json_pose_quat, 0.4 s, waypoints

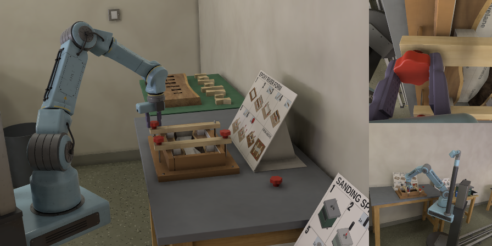R 569 111 112, 0 0 -100, 94 -34 0, 32. Base. Camera -559 -1313 693, 63 71 -31, 74 -67 -5
{"arm": {"position": [0.569, 0.111, 0.112], "rotation": [0.002, 0.817, 0.576, -0.001], "gripper": 0.032}, "base": [0.000, 0.000, 0.000]}

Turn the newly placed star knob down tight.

{"arm": {"position": [0.558, 0.103, 0.112], "rotation": [0.002, 0.983, 0.185, -0.002], "gripper": 0.000}}
